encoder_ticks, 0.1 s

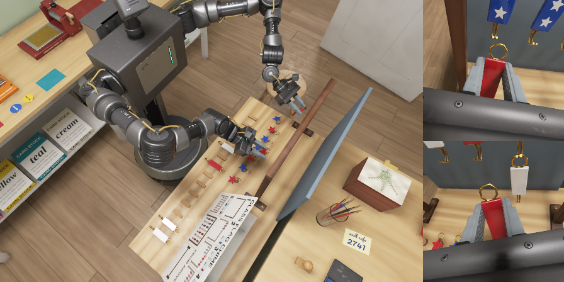R joints 105 11 -115 100 -43 -45 -27, 679 -11 200, 82 25 -51, 29 -96 0, 27. L joints 105 43 -123 108 -18 -47 -54, 707 258 208, 91 -10 -41, -11 -99 -1, 27. Torso joints 674. Base. Camera 767 -461 1143, -28 35 -90, 80 59 -2
3237,2175,745,3184,1564,1534,1738,27,3247,2535,647,3277,1847,1515,1432,27,674,0,0,2048

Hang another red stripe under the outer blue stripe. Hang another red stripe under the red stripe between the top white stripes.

3215,2159,695,3118,1770,1492,1589,21,3230,2545,639,3268,1936,1503,1361,21,674,0,0,2048
